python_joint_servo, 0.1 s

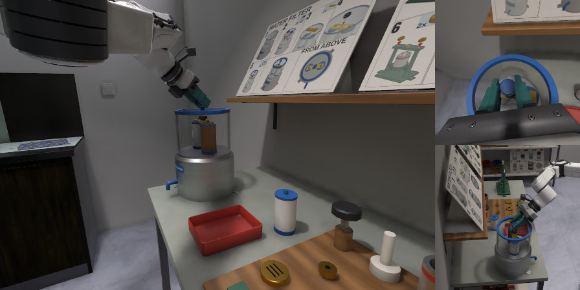R joints 64 70 -85 121 -141 69 48, 865 5 307, 76 11 -64, 15 -99 0, 29. Torso joints 519. Camera 522 -630 321, 52 83 -22, 84 -53 -3
arm.servo_j([1.118, 1.229, -1.486, 2.118, -2.459, 1.205, 0.843])
arm.gripper.move(0.029)
torso.move(0.519)

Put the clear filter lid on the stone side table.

arm.servo_j([1.115, 1.243, -1.480, 2.119, -2.446, 1.207, 0.849])
arm.gripper.move(0.000)
torso.move(0.520)
